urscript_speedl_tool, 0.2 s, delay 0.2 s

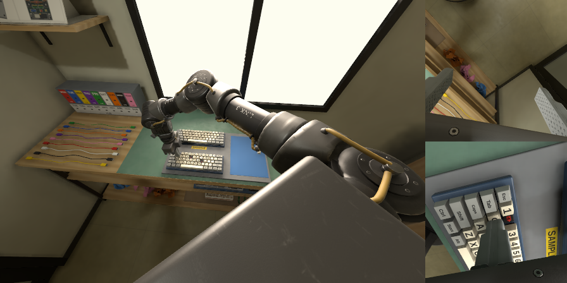R -186 622 434, 14 99 -1, 10 0 100, 0. L -585 262 2, 0 100 0, -84 0 -54, 110. Head -33 50. Camera 1457, 0 77 64, 100 0 0

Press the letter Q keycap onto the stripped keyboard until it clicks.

speedl(in_tool([-0.161, 0.030, -0.026, 0.04, 0.00, 0.07]), a=5) # right
rq_move(204) # right
speedl(in_tool([-0.001, -0.001, 0.000, 0.00, 0.00, 0.00]), a=5) # left
rq_move(0) # left
set_head([0.00, 0.00])
